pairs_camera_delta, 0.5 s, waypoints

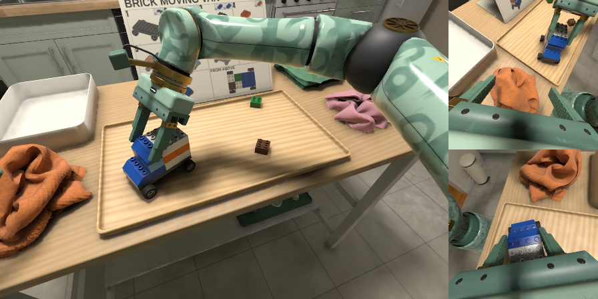R -151 -8 410, -43 86 28, -70 -51 51, 63. L -364 5 322, 44 24 87, 70 51 -50, 110. Base. Head -21 45. Camera 381, 0 -71 -71

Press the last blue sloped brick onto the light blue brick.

R: position x=+1 y=+0 z=+2 rotation rx=-0.1 ry=+0.4 rz=-0.4 grip=-14 | L: position x=+0 y=+0 z=+1 rotation rx=-0.1 ry=+0.0 rz=+0.0 | base forward=+0 left=+0 turn_left=+0.0 | head pan=+0.0 tilt=+0.1
